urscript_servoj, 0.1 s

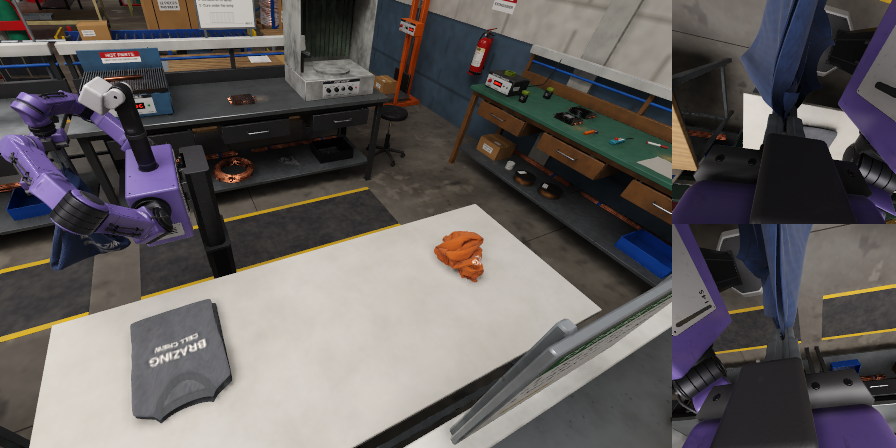R joints 133 40 96 110 8 -138 40, 322 -109 1223, -1 0 -100, 100 2 -1, 5. L joints 157 39 67 116 108 113 121, 322 108 1190, 0 0 -100, -100 -2 0, 8. Torso joints 727. Base. Camera -104 1199 1909, -36 -65 -67, -90 42 7
servoj([2.3295, 0.7027, 1.6757, 1.9230, 0.1324, -2.4093, 0.7046]) # right
rq_move(243) # right
servoj([2.7443, 0.6839, 1.1767, 2.0190, 1.8803, 1.9680, 2.1100]) # left
rq_move(234) # left
set_torso([0.727])
set_base([0.000, 0.000, 0.0000])

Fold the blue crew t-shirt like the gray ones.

servoj([2.3360, 0.7039, 1.6769, 1.9284, 0.1361, -2.4071, 0.7102]) # right
rq_move(255) # right
servoj([2.7498, 0.6883, 1.1805, 2.0255, 1.8822, 1.9694, 2.1133]) # left
rq_move(235) # left
set_base([0.010, 0.000, 0.0041])
